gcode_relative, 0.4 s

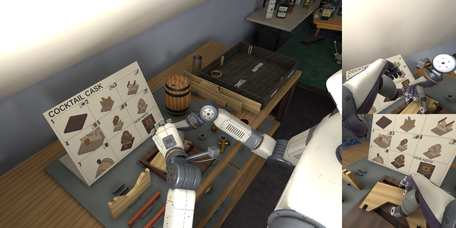R 563 -79 863, -10 55 -83, 98 18 0, 42, tips 16 7 124, 15 85 125, 6 43 74, -10 40 67, -21 39 59. L 511 -41 1019, 46 -59 -67, -73 19 -66, 36, tips 15 -21 125, 21 -72 126, 4 -72 125, -12 -73 122, -27 -75 109. Camera 118 442 1653, 48 -58 -66, -77 -63 0

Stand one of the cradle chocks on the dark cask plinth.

T1 G91 G1 X0.0 Y0.0 Z0.0 A0.0 B0.0 C0.0 S32.8
T1 M100 (thumb) 0.3 1.3 0.0
T1 M100 (index) 0.0 -5.4 0.0
T2 G91 G1 X0.0 Y0.0 Z0.0 A0.0 B0.0 C0.0 S36.6
